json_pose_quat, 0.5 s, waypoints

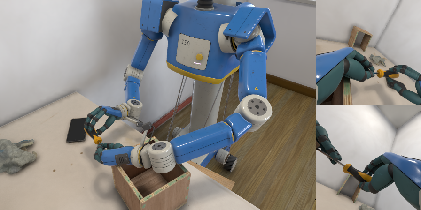R 636 -101 853, 95 -1 -32, 31 -14 94, 24, tips 15 22 124, 24 60 125, 6 61 125. L 670 1 859, -28 -88 -38, -95 31 -2, 0, tips 15 -41 124, 23 -52 124, 6 -55 125. Base. Camera 1004 483 1443, -64 -49 -59, -61 79 0
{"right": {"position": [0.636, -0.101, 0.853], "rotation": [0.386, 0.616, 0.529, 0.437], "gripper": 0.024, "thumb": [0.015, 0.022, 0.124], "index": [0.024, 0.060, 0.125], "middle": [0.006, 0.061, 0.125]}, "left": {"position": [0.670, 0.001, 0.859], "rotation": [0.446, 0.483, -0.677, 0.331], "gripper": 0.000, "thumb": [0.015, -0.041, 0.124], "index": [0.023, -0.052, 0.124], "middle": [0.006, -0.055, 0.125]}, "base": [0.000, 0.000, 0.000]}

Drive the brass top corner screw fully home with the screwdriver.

{"right": {"position": [0.640, -0.099, 0.855], "rotation": [0.314, 0.668, 0.553, 0.386], "gripper": 0.009, "thumb": [0.018, 0.048, 0.116], "index": [0.021, 0.047, 0.121], "middle": [0.005, 0.048, 0.120]}, "left": {"position": [0.669, 0.001, 0.852], "rotation": [0.463, 0.481, -0.664, 0.337], "gripper": 0.006, "thumb": [0.015, -0.036, 0.124], "index": [0.023, -0.056, 0.124], "middle": [0.006, -0.060, 0.126]}}
